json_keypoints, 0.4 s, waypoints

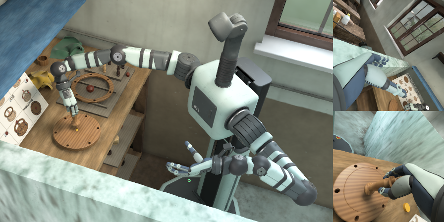R 531 -406 139, -7 2 -100, 12 99 1, 22, tips 13 21 104, 19 55 105, 4 55 105, -8 36 47. L 421 215 446, 34 -93 10, -92 -31 25, 81, tips 13 10 103, 18 -89 104, 3 -89 105, -11 -90 102. Base. Camera 1026 869 1553, -44 -54 -72, -83 55 9
{"right": {"points": [538.9, -407.5, 259.1, 528.5, -426.2, 139.2, 533.6, -385.0, 139.5], "thumb": [12.7, 21.1, 104.4], "index": [19.5, 54.9, 105.4], "middle": [4.4, 55.5, 105.2], "ring": [-8.5, 35.7, 47.4]}, "left": {"points": [380.2, 327.5, 433.4, 375.0, 199.9, 458.4, 467.4, 230.9, 433.2], "thumb": [12.6, 10.3, 103.3], "index": [17.7, -89.0, 104.3], "middle": [3.4, -89.5, 105.3], "ring": [-10.6, -90.1, 102.1]}, "base": [0.0, 0.0, 0.000]}

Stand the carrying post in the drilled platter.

{"right": {"points": [531.3, -394.6, 261.2, 532.5, -407.3, 141.1, 528.8, -380.8, 141.2], "thumb": [14.8, 41.2, 97.9], "index": [18.1, 44.3, 102.3], "middle": [4.4, 46.4, 102.0], "ring": [-8.4, 34.9, 48.1]}, "left": {"points": [379.9, 327.7, 433.3, 374.8, 200.1, 458.4, 467.1, 231.1, 433.3]}, "base": [-0.2, -0.1, 0.000]}
